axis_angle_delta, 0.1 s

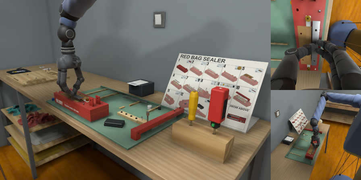R 533 14 111, 0 1 -100, -98 -19 0, 0, tips 0 -12 176, 15 10 178, -15 11 178. Camera 260 -917 406, 54 79 -30, 82 -57 0

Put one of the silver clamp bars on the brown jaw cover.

position: -0.3 1.2 -0.5; gripper: 0.0; thumb: 0.0 0.4 -0.2; index: 0.0 -0.4 -0.2; middle: 0.0 -0.3 -0.1
